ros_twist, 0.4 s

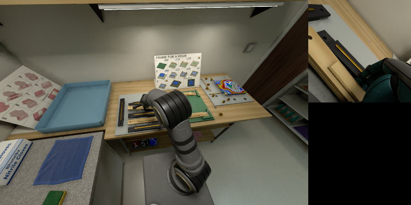R 520 144 35, 0 0 -100, 100 -1 0, 31, tips 15 17 104, 18 61 105, 2 60 107. Base. Head -9 49. Camera 17 148 654, 65 -10 -75, -15 -99 0

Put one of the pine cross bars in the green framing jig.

twist: {linear: {x: -0.001, y: -0.001, z: 0.065}, angular: {x: 0.00, y: 0.00, z: 0.00}}
gripper: {position: 0.017}
thumb: {thumb_x: 0.000, thumb_y: 0.000, thumb_z: 0.000}
index: {index_x: 0.000, index_y: 0.000, index_z: 0.000}
middle: {middle_x: 0.000, middle_y: 0.000, middle_z: 0.000}
cmd_vel: {linear: {x: 0.000, y: 0.000}, angular: {z: 0.000}}
head: {pan: 0.00, tilt: 0.00}
